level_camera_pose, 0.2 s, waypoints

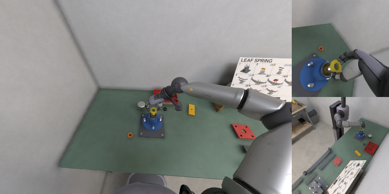R 42 451 304, -1 100 1, -100 -2 5, 33, tips 13 16 104, 20 62 105, 5 61 105, -9 36 48. Base. Head 4 49. Camera 646, 0 75 66, 100 0 0
R511613326499600501400498505033t500500500i500500500m500500500r500500500 B500500500 E500500

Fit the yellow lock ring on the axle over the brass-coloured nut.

R510615326499600499400499505017t501511498i499494499m500496499r500500501
